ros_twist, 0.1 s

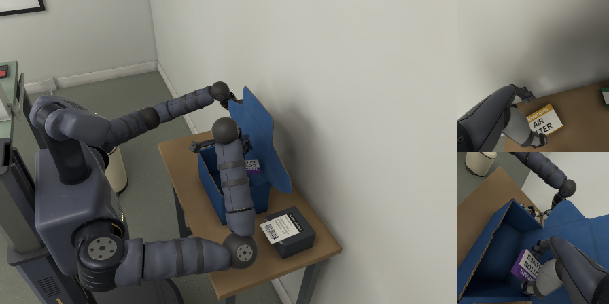R 518 -5 963, 29 -23 -93, 31 94 -13, 50, tips 15 13 124, 24 78 125, 7 78 125, -10 42 56, -22 42 51. L 676 309 832, -2 -18 -98, -96 -28 7, 74, tips 15 -2 125, 24 -91 125, 6 -92 125, -10 -40 66, -21 -39 60. Base. Camera 170 -749 1738, 28 70 -66, 93 -38 0

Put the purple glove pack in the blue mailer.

right_twist: {linear: {x: -0.002, y: -0.003, z: -0.129}, angular: {x: 0.00, y: 0.00, z: 0.00}}
right_gripper: {position: 0.035}
right_thumb: {thumb_x: 0.000, thumb_y: 0.000, thumb_z: 0.000}
right_index: {index_x: 0.000, index_y: 0.000, index_z: 0.000}
right_middle: {middle_x: 0.000, middle_y: 0.000, middle_z: 0.000}
right_ring: {ring_x: 0.000, ring_y: 0.000, ring_z: 0.000}
right_little: {little_x: 0.000, little_y: 0.000, little_z: 0.000}
left_twist: {linear: {x: 0.000, y: 0.000, z: 0.000}, angular: {x: 0.00, y: 0.00, z: 0.00}}
left_gripper: {position: 0.074}
left_thumb: {thumb_x: 0.000, thumb_y: 0.000, thumb_z: 0.000}
left_index: {index_x: 0.000, index_y: 0.000, index_z: 0.000}
left_middle: {middle_x: 0.000, middle_y: 0.000, middle_z: 0.000}
left_ring: {ring_x: 0.000, ring_y: 0.000, ring_z: 0.000}
left_little: {little_x: 0.000, little_y: 0.000, little_z: 0.000}
cmd_vel: {linear: {x: 0.000, y: 0.000}, angular: {z: 0.00}}
